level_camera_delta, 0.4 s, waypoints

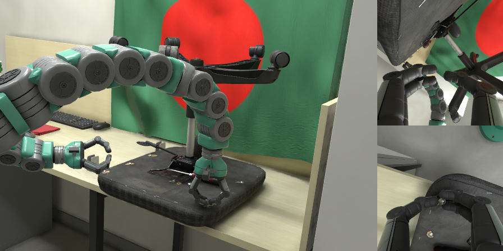R 93 516 1109, 0 100 0, -98 0 20, 3, tips 0 -11 130, 12 7 132, -12 10 131. L -223 439 1271, 98 -1 22, -16 -70 70, 11, tips 0 15 130, 12 -13 131, -12 -14 131. Camera 591, 2 25 97, 100 -7 0

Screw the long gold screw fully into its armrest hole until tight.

R499500497500609501497t500508494i500494495m500492495 L500500500500500500499t500500500i500500500m500500500
